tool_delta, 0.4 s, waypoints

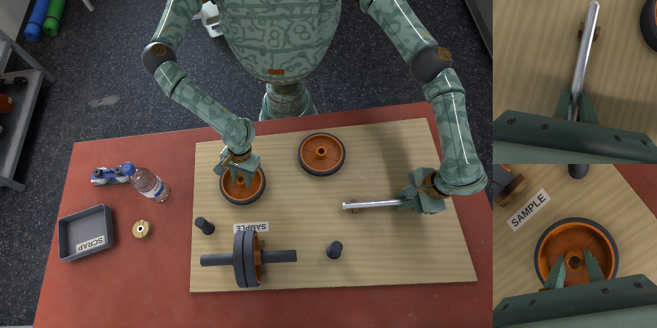R -168 896 345, -12 95 -30, -91 1 41, 34. L 289 900 254, -37 93 -1, -2 0 100, 17. Base. Camera 937, -15 90 41, 99 17 0

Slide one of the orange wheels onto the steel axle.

R537489425534478519490 L585542450497503502483 B500500500
